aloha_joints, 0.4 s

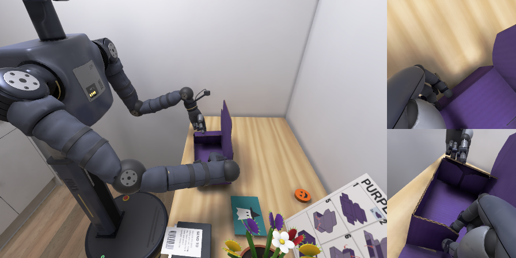R joints 46 13 -46 45 94 -78 -75, 533 -43 43, -28 24 -93, 6 97 23, 0, tips 15 42 123, 17 53 124, 6 45 63, -10 43 56, -22 42 50. L joints 8 12 -6 106 21 -91 104, 514 176 83, 28 -74 -61, -20 -67 72, 33, tips 14 -14 125, 14 -81 125, 6 -44 71, -10 -41 62, -22 -40 56. Torso joints 789. Base. Camera 520 -613 660, -6 82 -57, 100 5 -4
[0.147, 0.213, -0.106, 1.843, 0.371, -1.581, 1.809, 0.34, 0.014, -0.014, 0.125, 0.014, -0.081, 0.125, 0.006, -0.044, 0.071, -0.010, -0.041, 0.062, -0.022, -0.040, 0.056, 0.799, 0.225, -0.804, 0.790, 1.642, -1.357, -1.301, 0.00, 0.015, 0.042, 0.123, 0.017, 0.053, 0.124, 0.006, 0.045, 0.063, -0.010, 0.043, 0.056, -0.022, 0.042, 0.050, 0.789, 0.000, 0.000, 0.000]

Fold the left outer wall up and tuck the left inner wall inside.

[0.191, 0.209, -0.330, 1.843, 0.011, -1.606, 1.919, 0.12, 0.015, -0.023, 0.124, 0.016, -0.070, 0.125, 0.006, -0.044, 0.072, -0.010, -0.041, 0.062, -0.021, -0.040, 0.056, 0.809, 0.202, -0.809, 0.718, 1.644, -1.374, -1.322, 0.00, 0.019, 0.065, 0.112, 0.022, 0.029, 0.111, 0.006, 0.045, 0.063, -0.010, 0.043, 0.056, -0.022, 0.042, 0.050, 0.787, 0.000, 0.000, 0.000]
